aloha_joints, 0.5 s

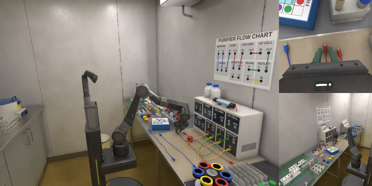R joints 22 36 71 29 84 -114, 542 -140 29, 4 50 -87, 100 -7 0, 26. Torso joints 306. Base. Camera -112 -1289 683, 26 94 -23, 96 -28 -4
[0.380, 0.621, 1.239, 0.500, 1.468, -1.987, 0.23, 0.306, 0.000, 0.000, 0.000]

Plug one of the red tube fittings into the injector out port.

[0.381, 0.634, 1.258, 0.501, 1.440, -2.003, 0.23, 0.306, 0.000, 0.000, 0.000]
